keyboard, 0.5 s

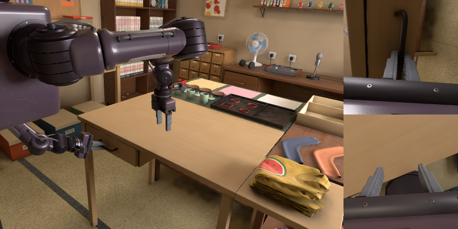R -5 440 923, 7 100 5, 55 0 -84, 59. L -295 629 1039, 69 37 62, -22 93 -30, 10. Base. Camera 1332, 2 39 92, 100 -6 0

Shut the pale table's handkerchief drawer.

L> d3 w3 x10
